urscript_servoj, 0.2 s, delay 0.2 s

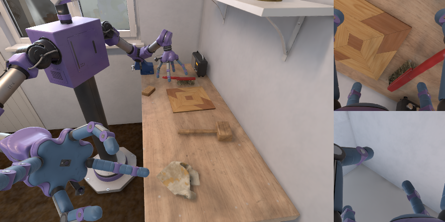R joints 13 70 92 -26 -11 52, 746 -659 476, 96 -12 26, -8 75 65, 85, tips 0 -52 179, 142 0 161, 0 52 179, -142 0 161. L joints 15 45 123 115 -147 98, 505 366 147, 22 -8 -97, -96 -21 -20, 195, tips 0 110 179, 110 0 179, 0 -110 179, -110 0 179. Camera 906 -766 754, -28 73 -63, 93 37 1
servoj([0.2275, 1.2293, 1.6095, -0.4526, -0.1844, 0.9118]) # right
rq_move(144) # right
set_thumb([0.000, -0.052, 0.179]) # right
set_index([0.142, 0.000, 0.161]) # right
set_middle([0.000, 0.052, 0.179]) # right
set_ring([-0.142, 0.000, 0.161]) # right
servoj([0.2567, 0.7796, 2.1410, 2.0012, -2.5663, 1.7162]) # left
rq_move(0) # left
set_thumb([0.000, 0.110, 0.179]) # left
set_index([0.110, 0.000, 0.179]) # left
set_middle([0.000, -0.110, 0.179]) # left
set_ring([-0.110, 0.000, 0.179]) # left

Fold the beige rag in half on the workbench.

servoj([0.2087, 1.2668, 1.6207, -0.4984, -0.1143, 0.9451]) # right
set_index([0.145, 0.000, 0.159]) # right
set_middle([0.000, 0.053, 0.179]) # right
set_ring([-0.145, 0.000, 0.158]) # right
servoj([0.2524, 0.7859, 2.1483, 1.9959, -2.5533, 1.7076]) # left
